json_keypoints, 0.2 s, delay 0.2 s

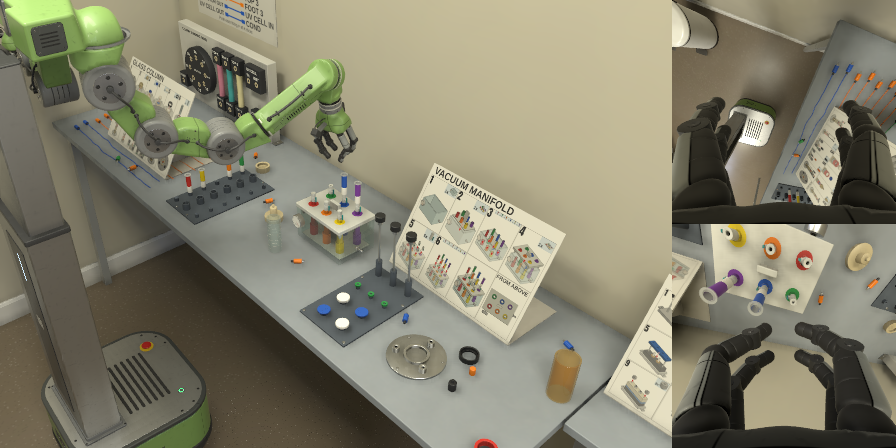R 632 -331 259, 20 7 -98, -33 94 0, 25, tips 19 -21 146, 18 20 147, -18 20 147, -18 -20 146. L 121 686 285, 0 0 -100, 95 32 0, 126, tips 18 74 147, 18 -74 147, -18 -74 147, -18 74 147. Base. Camera -419 -1652 1204, 51 64 -58, 78 -62 0
{"right": {"points": [607.7, -339.4, 376.1, 639.2, -352.5, 258.9, 624.3, -310.4, 258.7], "thumb": [18.6, -20.5, 146.4], "index": [18.4, 20.1, 146.8], "middle": [-18.4, 20.1, 146.6], "ring": [-18.4, -20.0, 146.5]}, "left": {"points": [121.4, 686.5, 404.9, 190.3, 709.6, 284.7, 52.1, 662.4, 285.1], "thumb": [18.4, 74.0, 146.6], "index": [18.4, -74.1, 146.5], "middle": [-18.4, -74.1, 146.5], "ring": [-18.4, 74.1, 146.5]}, "base": [0.0, 0.0, 0.000]}

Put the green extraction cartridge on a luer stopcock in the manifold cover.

{"right": {"points": [598.6, -238.4, 345.5, 629.7, -251.5, 228.2, 614.8, -209.3, 228.1], "thumb": [18.6, -20.7, 146.4], "index": [18.4, 20.2, 146.8], "middle": [-18.4, 20.5, 146.7], "ring": [-18.4, -19.8, 146.4]}, "left": {"points": [121.4, 687.3, 404.4, 190.6, 710.3, 284.3, 52.3, 663.1, 284.5]}, "base": [0.1, 0.0, 0.000]}
